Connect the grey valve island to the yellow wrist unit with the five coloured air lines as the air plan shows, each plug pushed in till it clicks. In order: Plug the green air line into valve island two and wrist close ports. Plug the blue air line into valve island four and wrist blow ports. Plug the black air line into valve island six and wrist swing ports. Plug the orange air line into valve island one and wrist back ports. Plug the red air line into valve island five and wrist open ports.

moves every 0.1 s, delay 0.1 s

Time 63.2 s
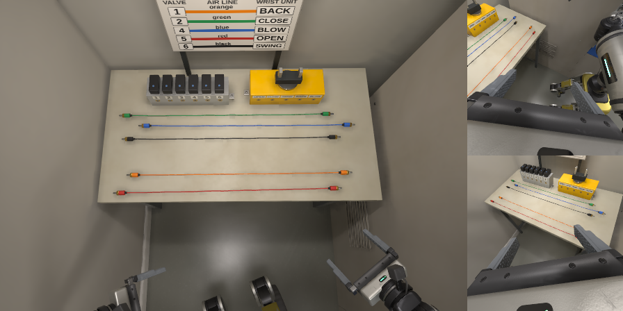C576 R571708243456562565579492561110e633705154 L460706215574562525529503404110e391726163

hold
R500498500 L500498500
R500492500e500492500 L500492500e500492500
R500484500e500483500 L500484500e500484499
R500477500e500477500 L500477500e500477500
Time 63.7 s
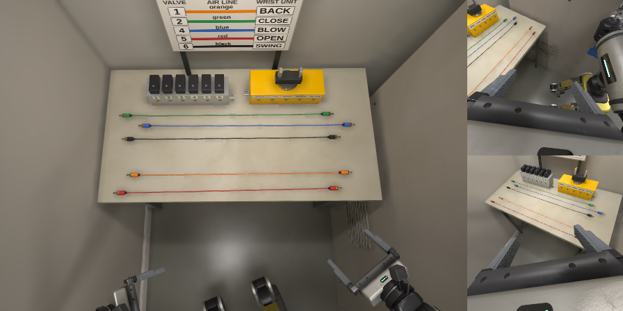C576 R571704243456562565579492561110e633702155 L460703215574562525529503404110e391723163

R500473500e500476502 L500473500e501475502
R500474500e500477502 L500474500e501476502
R500478500e500479500 L500478500e500478500
R500481500e500480500 L500481500e500481500
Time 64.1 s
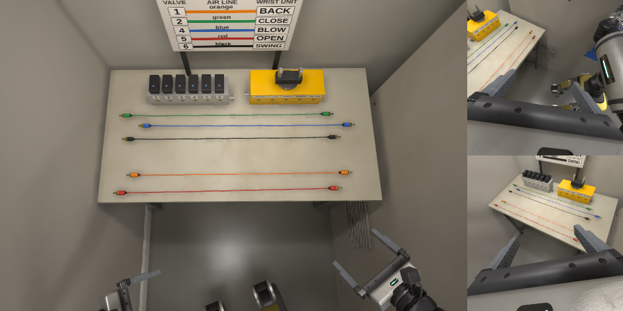C576 R571695243456562565579492561110e633694155 L460693215574562525529503404110e391715164

R500479500e500479500 L500479500e500480500
R500479500e500479500 L500479500e500479500
R500480500e500479499 L500480500e500479499
R500483500e500480498 L500483500e499481498
